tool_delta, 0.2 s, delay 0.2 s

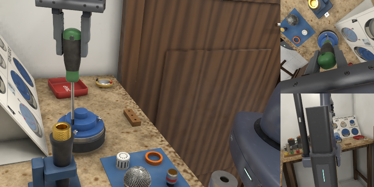R -109 154 495, 1 100 0, -100 1 -2, 33. Camera 392, 5 42 90, 99 -11 0

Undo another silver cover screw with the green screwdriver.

R486524495500500599491
